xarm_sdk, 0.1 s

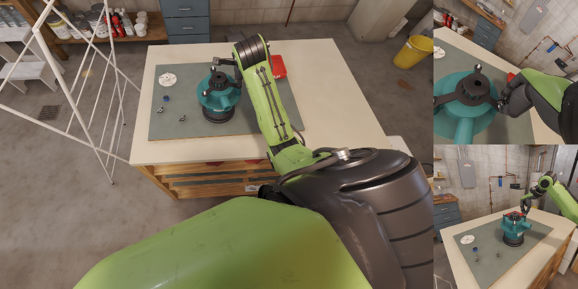R 541 -306 208, 3 -2 -100, 84 -54 3, 8, tips 14 32 125, 25 53 126, 6 56 125, -10 40 61. Base. Head -24 63. Camera 108 -26 695, 41 -18 -89, -40 -92 0
arm.set_servo_cartesian([541.0, -306.2, 208.3, 178.1, 0.1, 57.1])
arm.set_gripper_position(70)
arm.move_thumb(14.2, 31.8, 124.6)
arm.move_index(24.9, 53.3, 125.9)
arm.move_middle(5.6, 56.2, 125.1)
arm.move_ring(-9.9, 40.2, 60.6)
base.move(0.0, 0.0, 0.0)
head.move(-23.7, 63.1)

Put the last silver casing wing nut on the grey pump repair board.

arm.set_servo_cartesian([540.2, -308.3, 228.1, 178.1, 0.1, 56.1])
arm.set_gripper_position(0)
arm.move_thumb(17.3, 49.9, 118.6)
arm.move_index(22.1, 44.1, 122.2)
arm.move_middle(5.3, 48.5, 121.3)
arm.move_ring(-9.9, 40.2, 58.4)
base.move(-0.1, 0.0, 0.0)
